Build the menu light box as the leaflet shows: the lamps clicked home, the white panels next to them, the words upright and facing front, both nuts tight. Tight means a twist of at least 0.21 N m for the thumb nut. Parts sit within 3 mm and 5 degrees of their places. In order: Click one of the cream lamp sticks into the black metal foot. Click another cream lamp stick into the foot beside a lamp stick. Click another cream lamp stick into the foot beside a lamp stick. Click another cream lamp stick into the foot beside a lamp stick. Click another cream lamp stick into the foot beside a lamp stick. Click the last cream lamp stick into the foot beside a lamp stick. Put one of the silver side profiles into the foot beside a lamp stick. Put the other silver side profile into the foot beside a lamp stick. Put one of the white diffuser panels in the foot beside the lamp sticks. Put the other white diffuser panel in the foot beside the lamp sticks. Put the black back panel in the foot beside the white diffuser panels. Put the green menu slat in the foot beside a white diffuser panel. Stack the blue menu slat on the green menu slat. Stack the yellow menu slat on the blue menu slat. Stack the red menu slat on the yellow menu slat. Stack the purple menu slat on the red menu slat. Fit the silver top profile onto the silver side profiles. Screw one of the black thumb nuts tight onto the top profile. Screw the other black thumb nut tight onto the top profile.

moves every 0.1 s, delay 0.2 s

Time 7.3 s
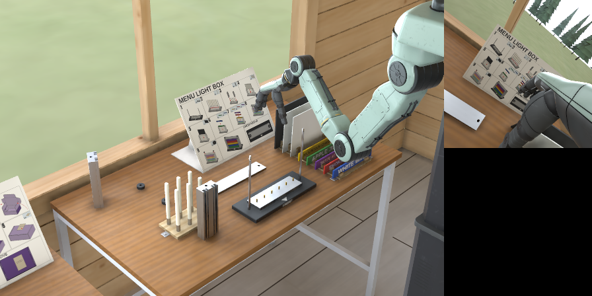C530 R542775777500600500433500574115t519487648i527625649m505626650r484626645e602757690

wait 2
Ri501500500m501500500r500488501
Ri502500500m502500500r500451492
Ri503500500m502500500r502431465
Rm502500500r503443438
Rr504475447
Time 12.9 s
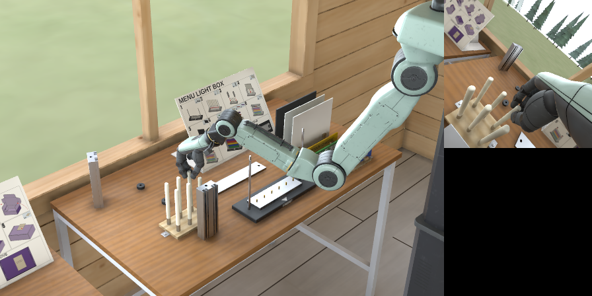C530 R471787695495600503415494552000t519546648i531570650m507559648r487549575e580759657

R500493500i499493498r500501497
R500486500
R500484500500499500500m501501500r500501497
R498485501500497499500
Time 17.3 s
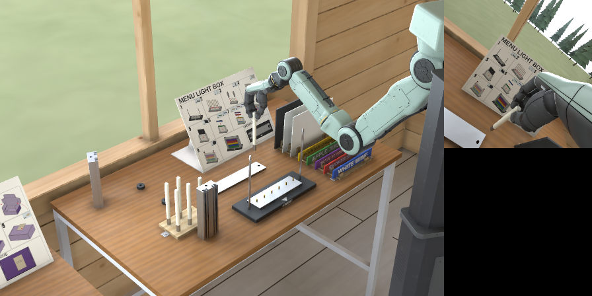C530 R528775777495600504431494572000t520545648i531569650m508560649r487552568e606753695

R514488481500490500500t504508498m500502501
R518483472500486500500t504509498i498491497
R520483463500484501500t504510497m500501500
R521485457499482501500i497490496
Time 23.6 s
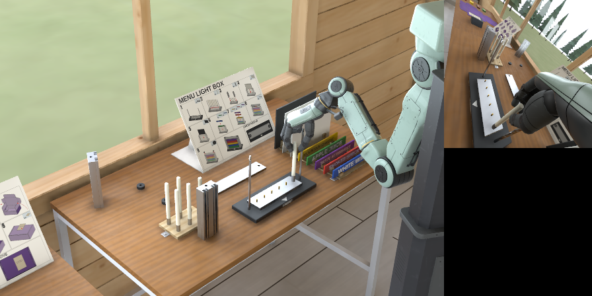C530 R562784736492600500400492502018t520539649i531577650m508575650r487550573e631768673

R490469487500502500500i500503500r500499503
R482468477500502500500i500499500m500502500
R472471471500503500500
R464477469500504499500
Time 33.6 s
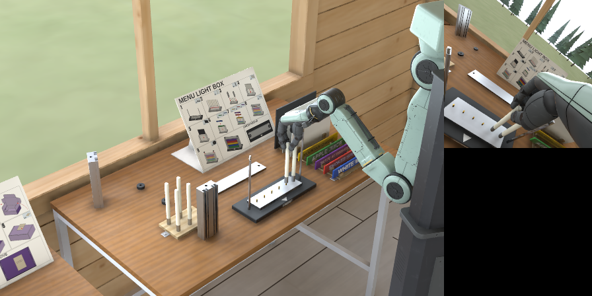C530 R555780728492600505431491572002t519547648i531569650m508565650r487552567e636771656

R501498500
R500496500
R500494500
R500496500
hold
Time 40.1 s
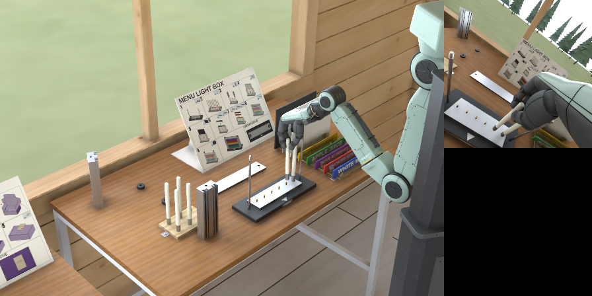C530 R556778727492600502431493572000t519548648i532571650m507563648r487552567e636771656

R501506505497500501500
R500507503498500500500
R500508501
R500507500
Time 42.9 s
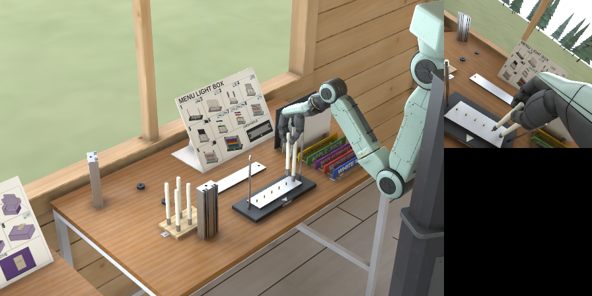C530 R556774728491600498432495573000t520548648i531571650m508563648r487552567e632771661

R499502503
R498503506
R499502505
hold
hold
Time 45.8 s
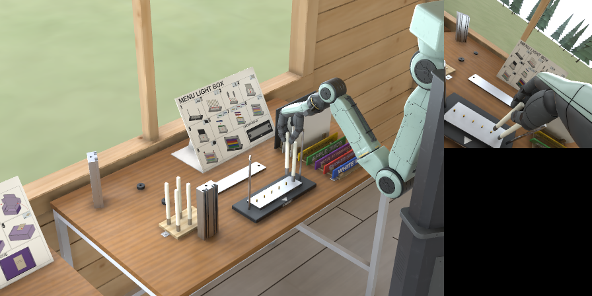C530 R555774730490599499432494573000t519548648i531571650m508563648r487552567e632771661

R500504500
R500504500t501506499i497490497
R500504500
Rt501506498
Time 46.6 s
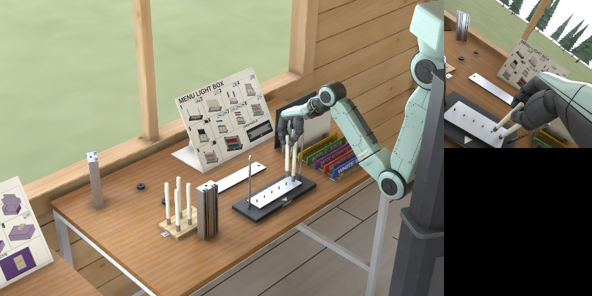C530 R555777730490599499432494573000t520548648i531571650m508563648r487552567e633771660

R501501497502500501500i498490496
R502503495503500502500
R502506495502500502500
R502508497501500502500
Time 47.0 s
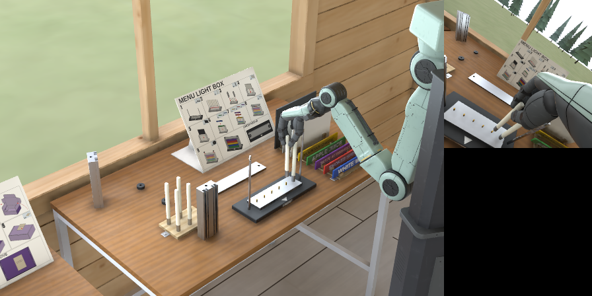C530 R556778728488599502432491572000t519548648i532571650m508563649r487552567e635771657

R501508499501500501500
R500508500
R499505500
hold
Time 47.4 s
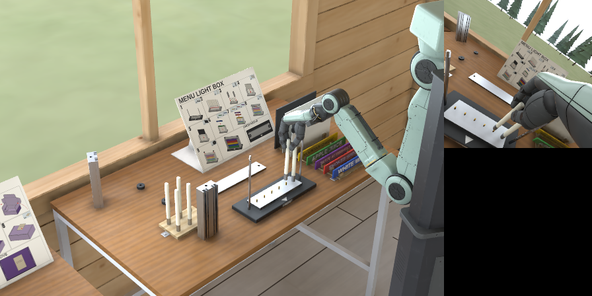C530 R556781728487599503432489572000t519548648i532571650m508563649r487552567e638772654

hold
hold
R501502500
R501504500
R500504500
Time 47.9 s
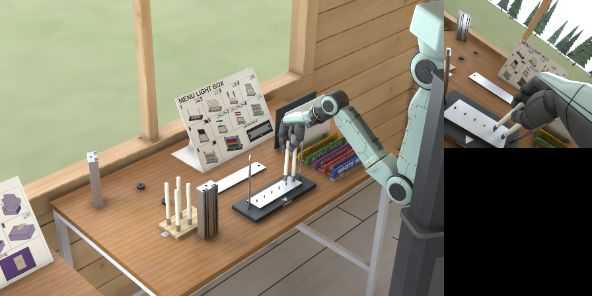C530 R556781728487599503432489572000t519548648i532571650m508563649r487552567e639772654

hold
hold
hold
R500495500
R500490500t502507497m500502501
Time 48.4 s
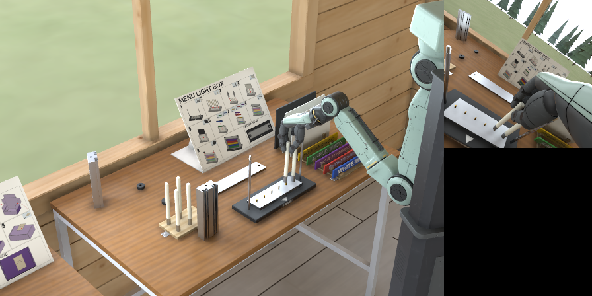C530 R556783728487599503432489572000t519548648i532571650m508563649r487552567e639772653

R500488500
R500489500
R500489500
R500489500t502504499i498492498m500503501
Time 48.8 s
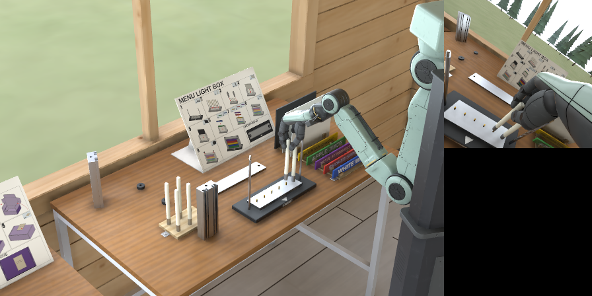C530 R556779728487599503432489572000t519548648i532571650m508563649r487552567e637771655

R500490500
R500492500i498491497
hold
hold
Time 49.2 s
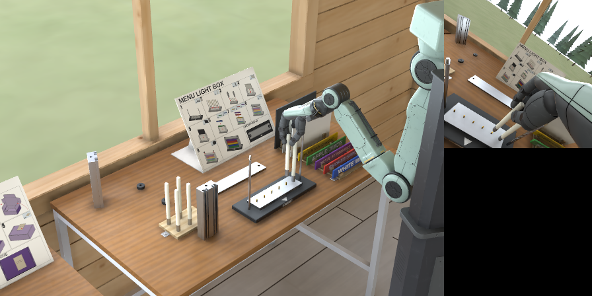C530 R556774728487599503432489572000t519548648i532571650m507563648r487552567e635771657

hold
R502503497499500499500
R503505494498500499500
hold
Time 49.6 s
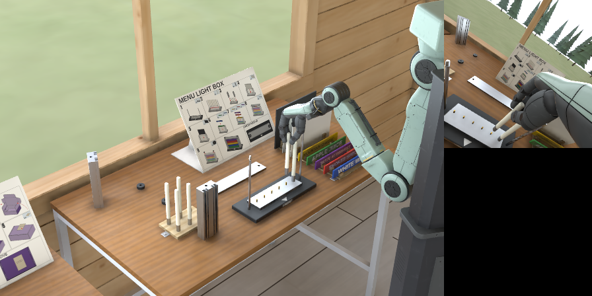C530 R556774727488599502432490572000t519547648i532570650m507563648r487552567e635771657

hold
R500500500
hold
hold
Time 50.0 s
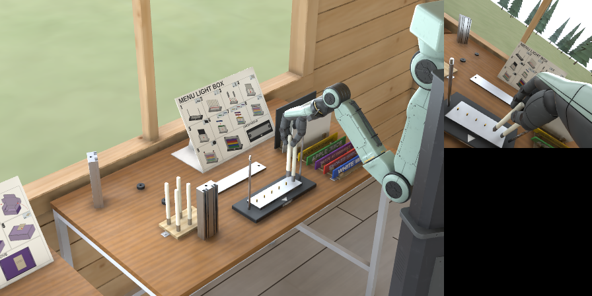C530 R557775726488599501432491573000t519547648i532570650m507563648r487552567e636771656

R500501500
R500502501
R500503501
R500503500
R500504500
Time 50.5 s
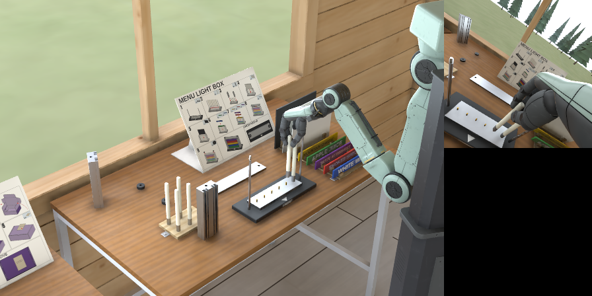C530 R557776727488599501432491573000t519547648i532570650m507563648r487552567e636771656

R500504500
hold
hold
hold
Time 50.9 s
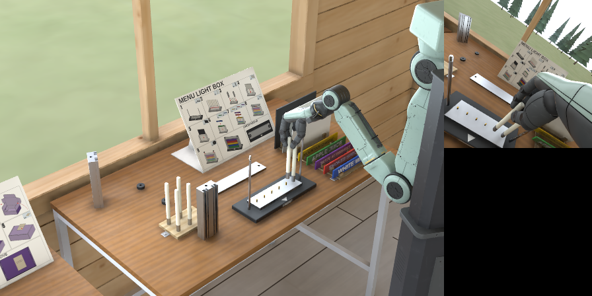C530 R557777727488599501432491573000t519547648i532570650m507563648r487552567e637771656

R499502503498500499500
R498504505497500498500
R498505505497500499500
R498507503498500499500
R499508501
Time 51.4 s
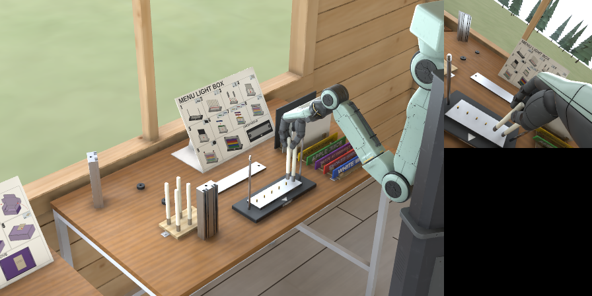C530 R556778728490599498432494573000t519547648i532570650m507563648r487552567e635771658

R500507500
R501505500
hold
R500500500
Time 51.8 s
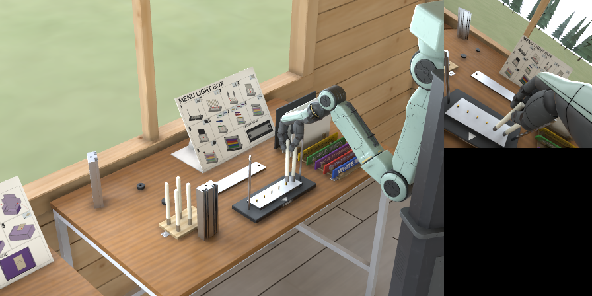C530 R556782728490599497432496573000t519547648i532570650m507563648r487552567e635771657

hold
R500500500
R500502500
R500504500
R500503500
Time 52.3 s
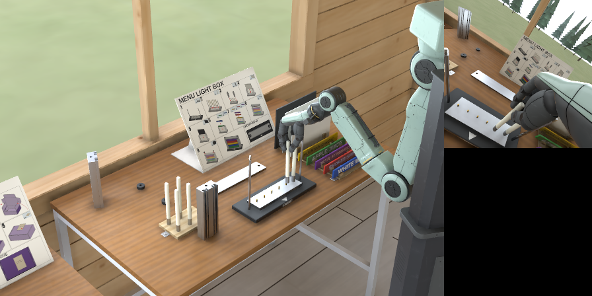C530 R556782728490599497432496573000t519547648i532570650m507563648r487552567e636771657

hold
hold
R500495500
R500491500
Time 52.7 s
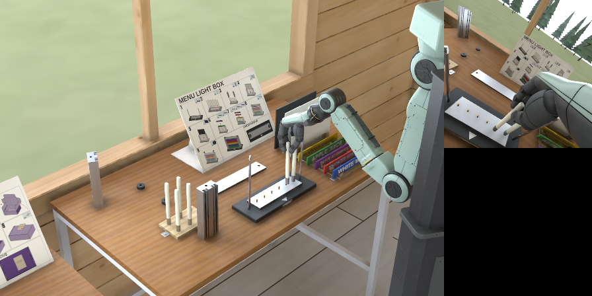C530 R556783728490599497432496573000t519547648i532570650m507563648r487552567e636771657

R500489500
R500489500
R500489500
R500489500
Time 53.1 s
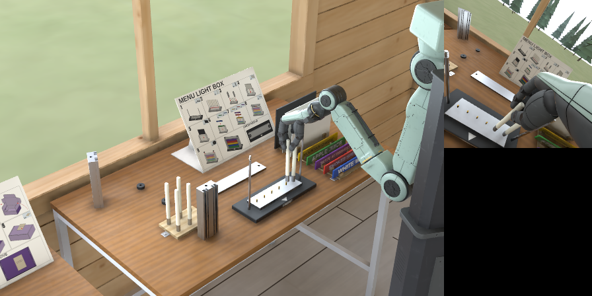C530 R556779728490599497432495573000t519547648i532570650m507563648r487552567e634771659

R500491500
R500493500
R500496500
hold
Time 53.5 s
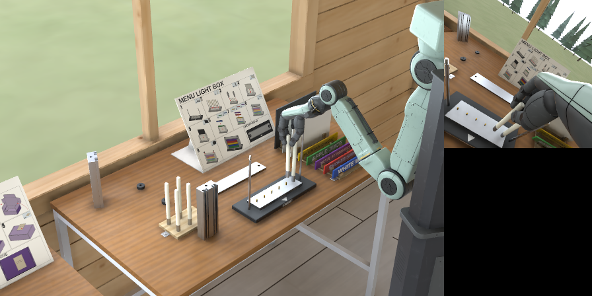C530 R556775728490599497432495573000t519547648i532570650m507563648r487552567e633771660

hold
hold
R500500500500498500500
R500500500501495501500
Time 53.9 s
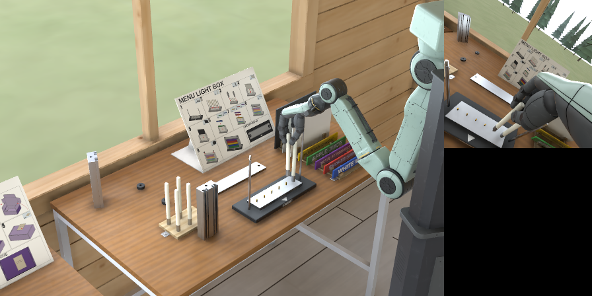C530 R556774728490599497432496573000t519547648i532570650m507563648r487552567e632771661

R501501501501491501500
R501502501501488501500
R501502500501485501500
R501503500501483501500t502506498i497491497m501502501
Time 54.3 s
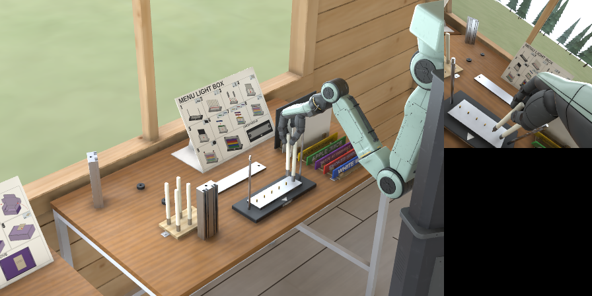C530 R556775728489599497421493561000t519547648i532570650m507563648r487552567e633771661

R500503501502482502500t502508498i497490497m501501501
R500503501502482502500
R501504501502482502500
R501504501501482502500i498490496
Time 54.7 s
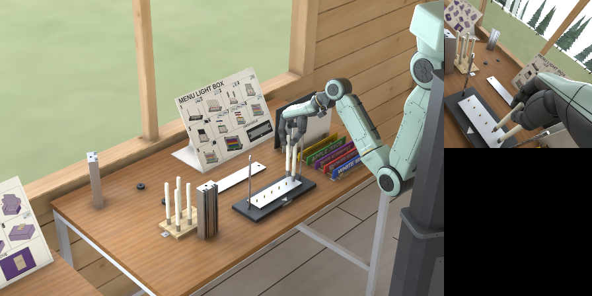C530 R556776729488599497409490540000t519548648i531570650m508563649r487552567e633770664

R500505500501484501500m500502501
R500505500501486501500
R500505501501488501500
R501505501501492500500
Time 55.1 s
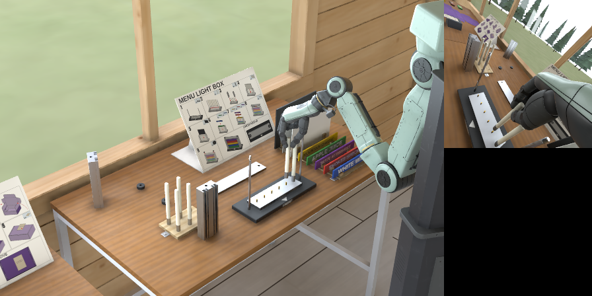C530 R556778729487599496402488516000t519548648i531570650m508563649r487552567e632769668

R501507500500496500500
R500507500t502506498i498492497
R500505500t502504499i498493498m501503501
Ri498492497
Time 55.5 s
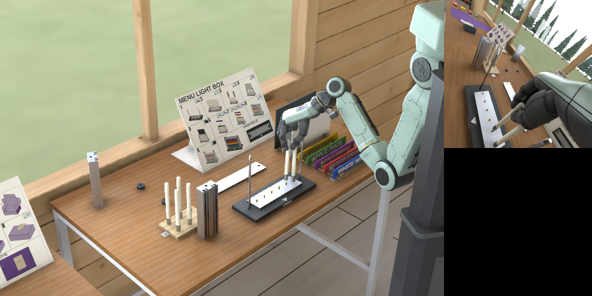C530 R556781729487599496401487508000t519548648i531570650m508563649r487552567e632769668

hold
hold
R501502500
R502504500
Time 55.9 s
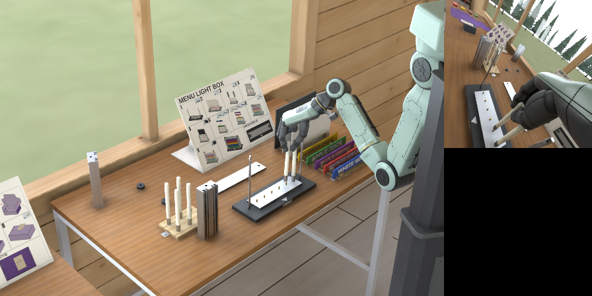C530 R556782729487599496401487508000t520548648i531571650m508563649r487552567e632769668

hold
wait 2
R500501501
R501501502500499500500
R501502502
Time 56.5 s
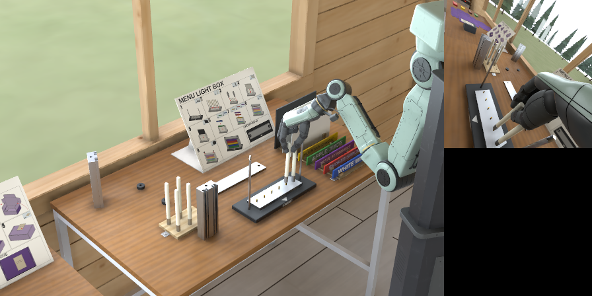C530 R557783729487599496401487508000t520548648i531571650m508563649r487552567e633770668

R500503501
R500505499
R500506499t502506498
Rt502507497i498491497m500502501
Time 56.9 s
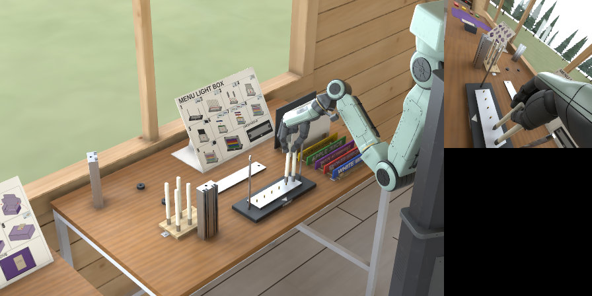C530 R557783730486599496401487507000t520548648i531570650m508563648r487552567e633769668

Rt502508497
hold
Ri497490497
R500504499500500499500
